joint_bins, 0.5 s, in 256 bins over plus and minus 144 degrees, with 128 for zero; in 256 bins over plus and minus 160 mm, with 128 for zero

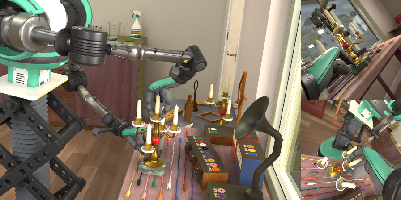R joints 96 25 -98 66 124 -101 -120, 482 -112 273, 0 -1 -100, -95 32 0, 19, tips 15 29 124, 24 63 125, 6 63 125, -10 40 66, -22 39 60. L joints 2 13 -42 92 53 11 -46, 451 -79 102, 63 -44 -64, -53 36 -77, 0, tips 14 -46 122, 23 -48 125, 5 -51 126, -10 -43 56, -22 -41 51. Torso joints 245. Base. Camera 657 -1238 703, -17 93 -32, 98 20 6

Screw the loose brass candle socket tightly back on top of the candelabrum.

129 136 127 137 132 142 147 0 129 133 127 127 125 127 128 126 127 128 128 127 128 128 127 128 128 128 128 128 128 128 0 128 128 128 128 128 128 128 128 128 128 128 128 128 128 128 128 128 128 128
